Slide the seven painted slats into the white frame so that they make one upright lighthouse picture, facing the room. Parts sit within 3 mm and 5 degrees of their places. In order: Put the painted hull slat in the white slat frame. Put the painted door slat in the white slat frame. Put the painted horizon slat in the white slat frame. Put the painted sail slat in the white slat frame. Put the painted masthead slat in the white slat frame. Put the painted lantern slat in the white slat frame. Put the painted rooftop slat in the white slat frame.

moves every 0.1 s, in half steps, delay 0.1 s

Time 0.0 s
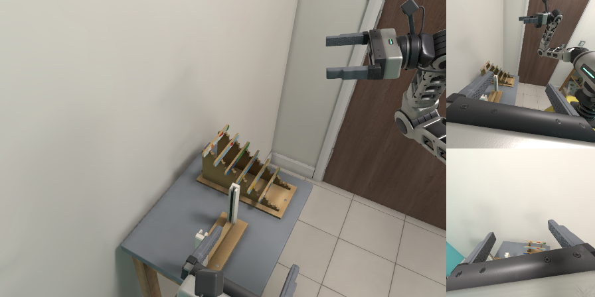C545 R555592412404521519519495598110e630644427 L515617316543523587589508454110e520666244

hold
E491506
E469520
E447534
E439540
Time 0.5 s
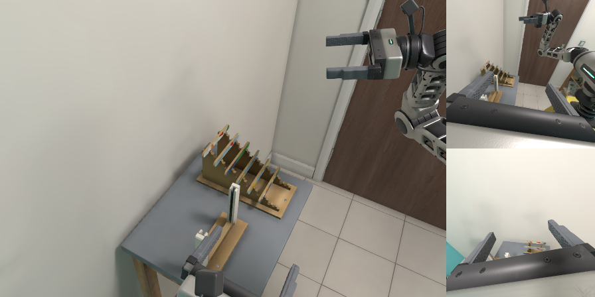C545 R555592412404521519519495598110e630644427 L515617316543523587589508454110e520666244

E454530
hold
hold
hold
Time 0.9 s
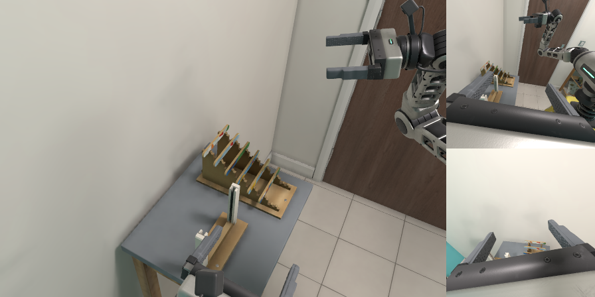C545 R555592412404521519519495598110e630644427 L515617316543523587589508454110e520666244

hold
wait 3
B507500507
B521500521
B537501537
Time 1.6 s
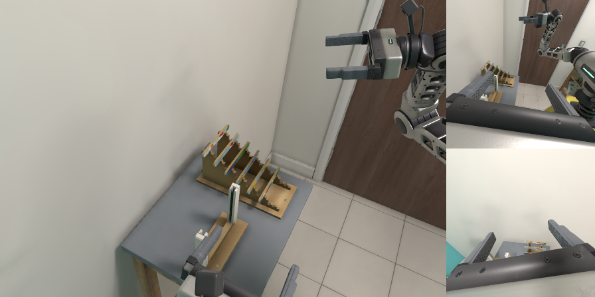C545 R554592411404520519518495598110e628644428 L514616315543523588589508455110e519666243

R489504503 L492504502 B547502547
L496502500 B549502548
B543502542
R504498498 B530501530
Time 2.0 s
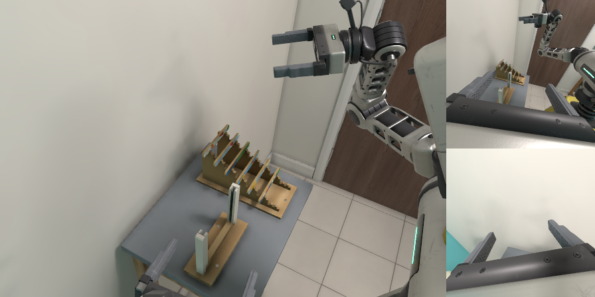C545 R523592411402521506505495600110e596644437 L497617311531523592594508467110e512666240

B513500514
R508498499 L506498499
hold
hold
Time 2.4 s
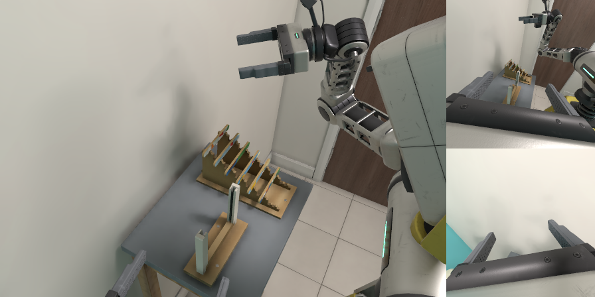C545 R510592410402521500499495600110e581644440 L489617308526523594596507472110e509666238

hold
hold
hold
hold
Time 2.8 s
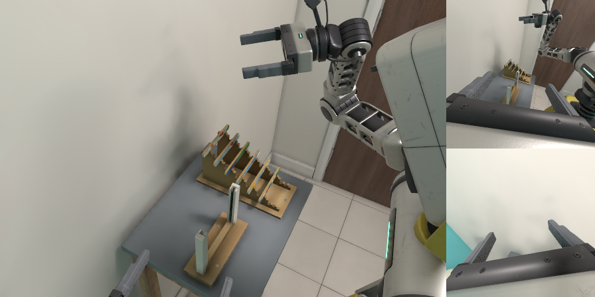C545 R511592410402521501500495600110e582644440 L490617308526523594596508472110e509666238

hold
R499514502503492492460
R498534506507484485460
R497562510514472473460
R494586513521460460460
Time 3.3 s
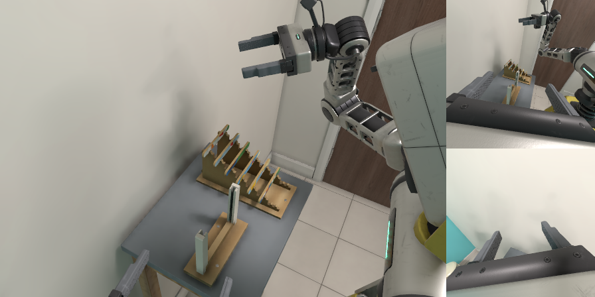C545 R511594410403525497495493600084e584645440 L490617308526523594596508472110e509666238

R495600516525452456462e514510501
R498606519524448453500e503504500
R501604518526448451500e498488503
R504600518527448450500e501462511
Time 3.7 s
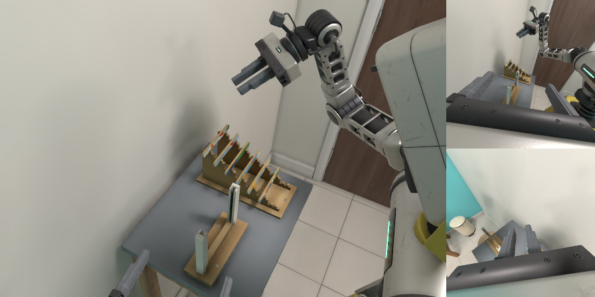C545 R510617414423558472456484589021e587647440 L490617308526523594596508472110e509666238

R505594517527448450500e500448513
R508588519526450454500e487446507
R508582519524458460500e479460501
R505576517522468466500e483470499
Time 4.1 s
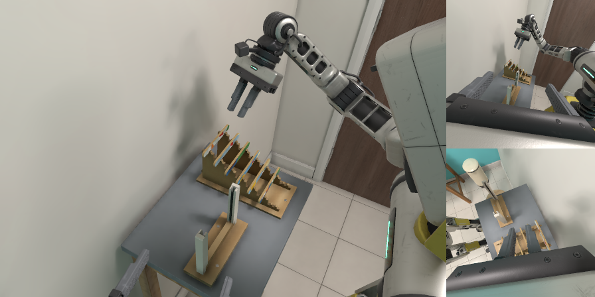C545 R511638418463586464421492561021e586637442 L490617308526523594596508472110e509666238

R502572514514482478500e500478503
R497570513510494490500e512494504
R499572512509500495500e515504504
R500570510511500496500e512514501
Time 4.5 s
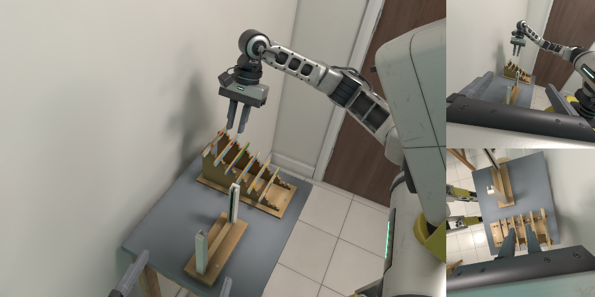C545 R511654421484594470412500548021e585633443 L490617308526523594596508472110e509666238

R499554507511500496500
R500536503
R500518500503502500500
hold
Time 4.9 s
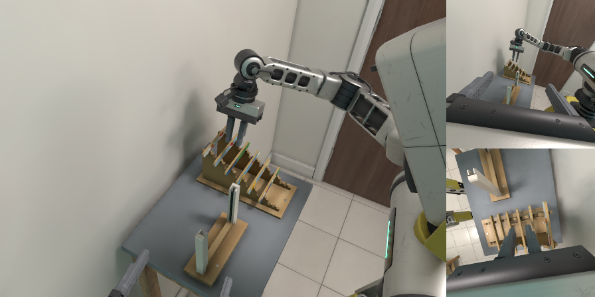C545 R511665423487596476412500548021e586636443 L490617308526523594596508472110e509666238

R500500500501500498500
hold
hold
R500506500
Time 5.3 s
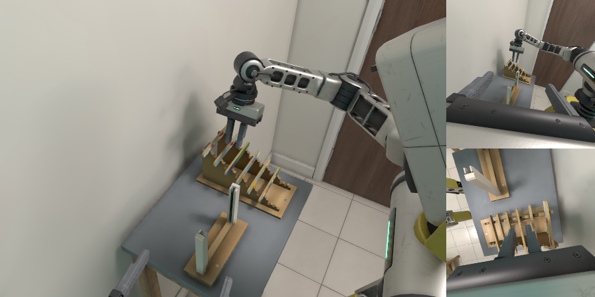C545 R511667423488597478412500548021e586636443 L490617308526523594596508472110e509666238

R501516498
R503530500
R504540501499500502500
R506548499
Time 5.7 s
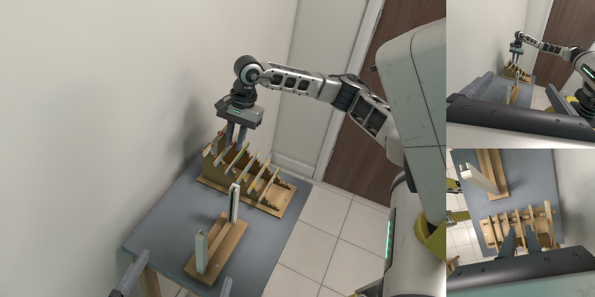C545 R511670423488597478412500548021e587637443 L490617308526523594596508472110e509666238

R506548499
R503544500
R503538500
R500528500
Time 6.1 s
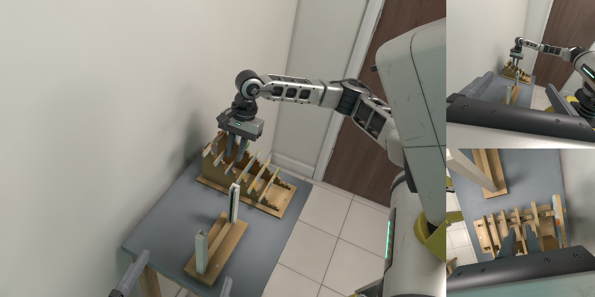C545 R513679423487597477412500548021e590641443 L490617308526523594596508472110e509666238

R500518500
R500510500
hold
hold
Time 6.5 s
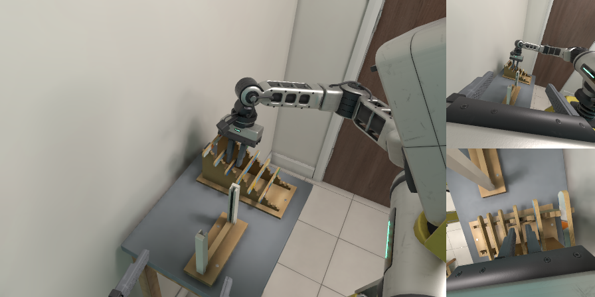C545 R513685423487596477412500548021e591642443 L490617308526523594596508472110e509666238

R500500500500500500479
hold
hold
hold
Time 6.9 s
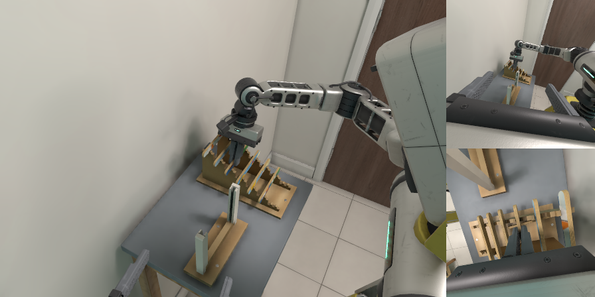C545 R513685423487596477412500548005e591642443 L490617308526523594596508472110e509666238

R500498500
R500486500
R500470497
R498446493
R497426485
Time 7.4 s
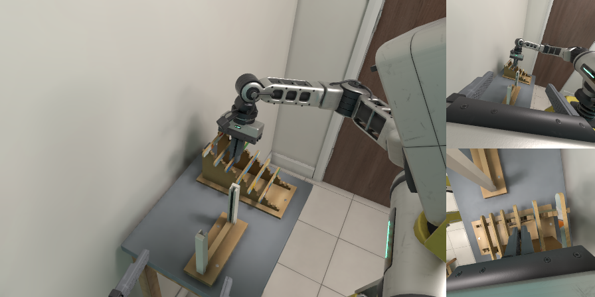C545 R513682422487596477412500548005e590641443 L490617308526523594596508472110e509666238

R493416469
R489418453
R483432431
R480452416
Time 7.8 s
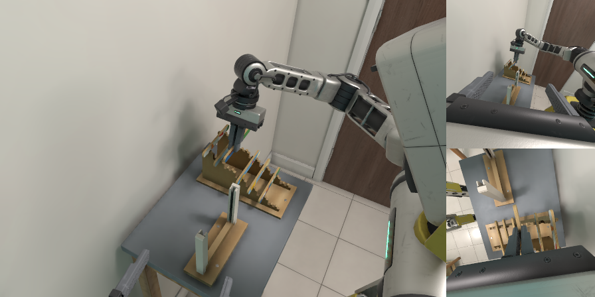C545 R511665416487596477412500548005e585636442 L490617308526523594596508472110e509666238

R479472407
R477488403
R477496400
R477500400
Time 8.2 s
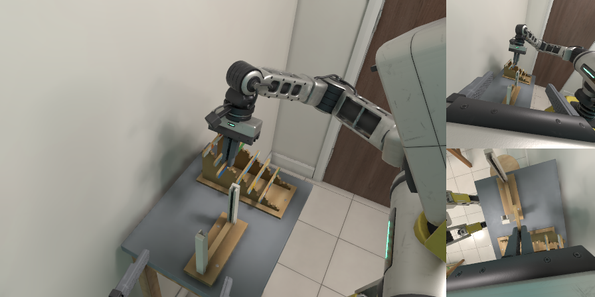C545 R506657393487597477412500548005e572634438 L490617308526523594596508472110e509666238

R477502403
R477504406
R482506420
R485510438
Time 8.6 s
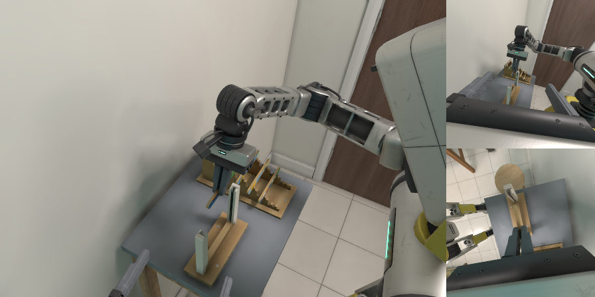C545 R501658372487597477412500548005e559634429 L490617308526523594596508472110e509666238

R491514460
R495516478
R499512489
hold
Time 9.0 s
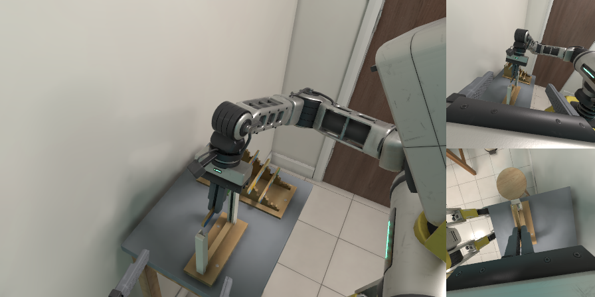C545 R500661364487597477412500548005e554635424 L490617308526523594596508472110e509666238

R500500500
hold
R499500502
R499508502
R499516502
R499524502
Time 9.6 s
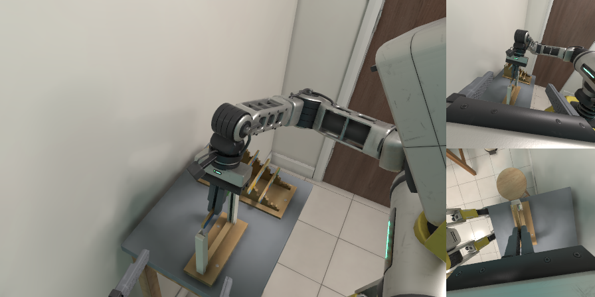C545 R499662364487596477412500548005e554636424 L490617308526523594596508472110e509666238

R499530502501502498500
R500532500
R497538500
R499550502
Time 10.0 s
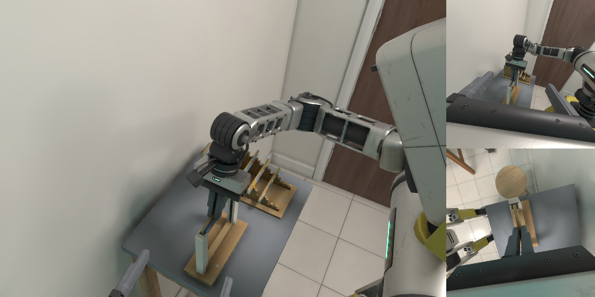C545 R499668364488597478413500549005e555639424 L490617308526523594596508472110e509666238

R499562502
R499570502
R499570502
R499570502
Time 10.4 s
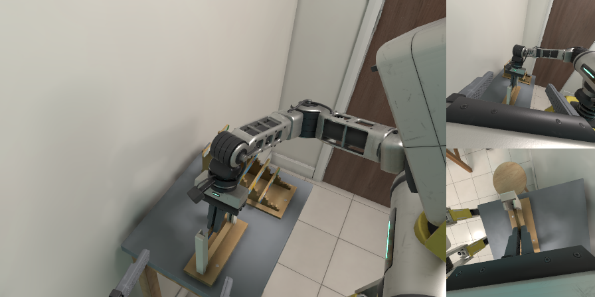C545 R499679364488597478413500549005e557645424 L490617308526523594596508472110e509666238

R499568502
R499556502
R499542502
R500530500
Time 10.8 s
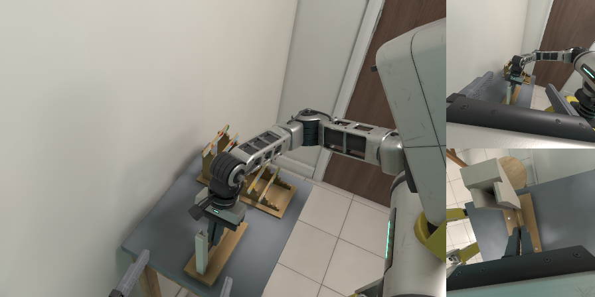C545 R499695364488597478413500549005e560651424 L490617308526523594596508472110e509666238

R500520500
R500510500
hold
hold
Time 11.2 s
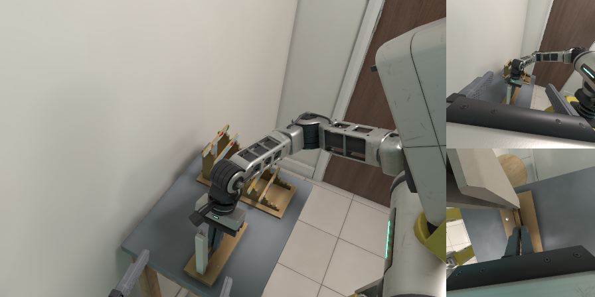C545 R499700364488597478413500549005e560653424 L490617308526523594596508472110e509666238

R498500499499500502516
hold
R500500500
hold
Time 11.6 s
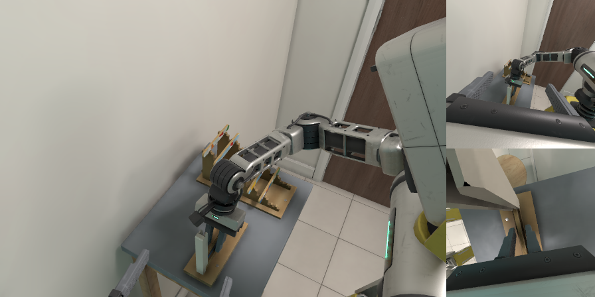C545 R499700364487597477413500549021e561653424 L490617308526523594596508472110e509666238

R500492500
R500480500
R500458500
R500434500
R500414500
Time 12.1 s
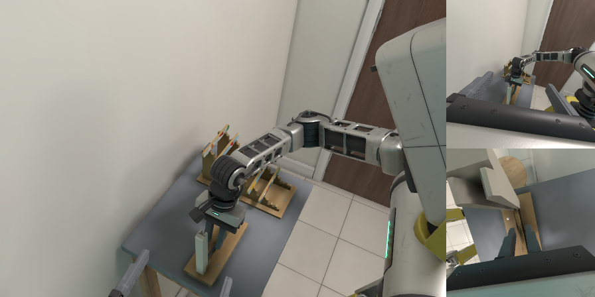C545 R499695364487596477413500549021e560651424 L490617308526523594596508472110e509666238

R500404500
R505402507
R515406517
R530420536
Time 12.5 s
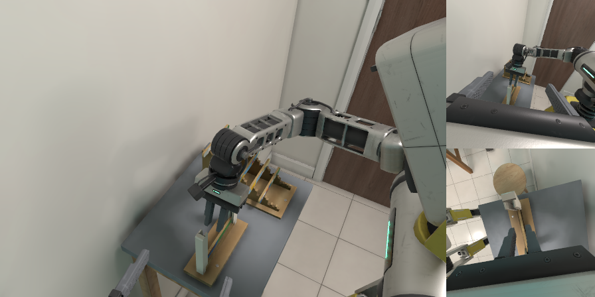C545 R499677365487596477413499549021e557642425 L490617308526523594596508472110e509666238

R546442554
R558464569
R563484575
R565496579
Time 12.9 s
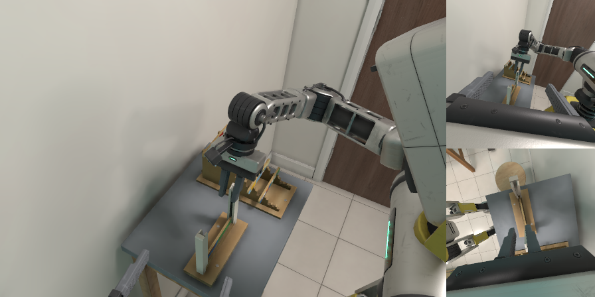C545 R509661376486596477413499549021e565636433 L490617308526523594596508472110e509666238

R565502579
R565512576
R563524575
R556540567
